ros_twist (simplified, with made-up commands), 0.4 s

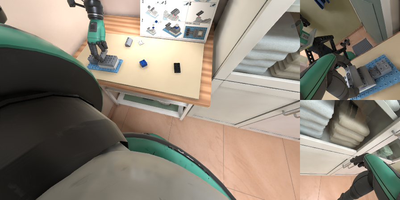R 527 -359 115, -1 0 -100, 99 -17 -1, 96, tips 15 -12 123, 21 106 124, 4 106 125, -13 107 122, -28 104 102. L 337 520 97, 1 2 -100, 91 40 2, 57, tips 15 -12 124, 23 -84 125, 6 -84 125, -10 -43 56, -22 -42 51. Base. Camera 112 39 465, 32 30 -90, 56 -82 -8

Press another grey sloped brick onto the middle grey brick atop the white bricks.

right_twist: {linear: {x: 0.000, y: 0.000, z: 0.000}, angular: {x: 0.00, y: 0.00, z: 0.00}}
right_gripper: {position: 0.096}
right_thumb: {thumb_x: 0.000, thumb_y: 0.000, thumb_z: 0.000}
right_index: {index_x: 0.000, index_y: 0.000, index_z: 0.000}
right_middle: {middle_x: 0.000, middle_y: 0.000, middle_z: 0.000}
right_ring: {ring_x: 0.000, ring_y: 0.000, ring_z: 0.000}
right_little: {little_x: 0.000, little_y: 0.000, little_z: 0.000}
left_twist: {linear: {x: 0.003, y: -0.004, z: -0.018}, angular: {x: 0.00, y: 0.01, z: -0.07}}
left_gripper: {position: 0.042}
left_thumb: {thumb_x: 0.000, thumb_y: 0.000, thumb_z: 0.000}
left_index: {index_x: 0.000, index_y: 0.000, index_z: 0.000}
left_middle: {middle_x: 0.000, middle_y: 0.000, middle_z: 0.000}
left_ring: {ring_x: 0.000, ring_y: 0.000, ring_z: 0.000}
left_little: {little_x: 0.000, little_y: 0.000, little_z: 0.000}
cmd_vel: {linear: {x: 0.000, y: 0.000}, angular: {z: 0.000}}
